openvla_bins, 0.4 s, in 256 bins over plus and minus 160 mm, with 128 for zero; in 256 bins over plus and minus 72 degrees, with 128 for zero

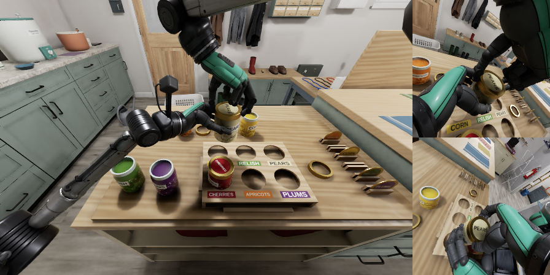R 60 -80 372, 1 75 67, 97 15 -18, 65, tips 12 7 124, 25 86 126, 7 88 125, -10 43 56, -22 41 51. L 56 -45 401, 92 29 27, 0 69 -73, 65, tips 13 -7 124, 21 -87 126, 5 -88 125, -13 -87 121, -28 -84 109. Base. Head 0 30. Camera 435, 0 -75 -67

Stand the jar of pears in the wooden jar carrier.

128 128 128 128 128 128 131 130 140 124 127 121 127 128 121 127 128 128 128 128 128 128 127 128 128 128 128 128 179 124 155 132 129 113 129 128 119 129 127 123 128 128 126 128 128 128 128 128 128
